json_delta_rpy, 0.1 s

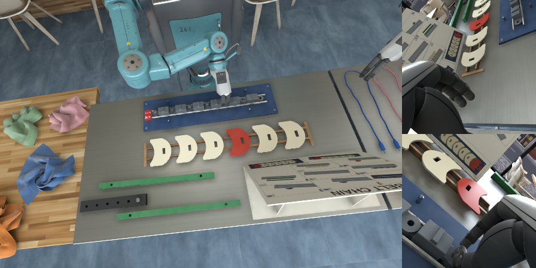R 389 77 50, 4 3 -100, 100 0 4, 2, tips 15 34 125, 16 58 126, 6 44 66. L 416 572 154, 0 0 -100, -58 81 0, 56, tips 15 -11 124, 21 -82 126, 4 -83 125. Base. Camera 805 1 736, -38 -5 -93, 10 99 -10

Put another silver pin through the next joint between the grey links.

{"right": {"position": {"x": 0.0, "y": 1.0, "z": -4.0}, "grip": 0.00}}
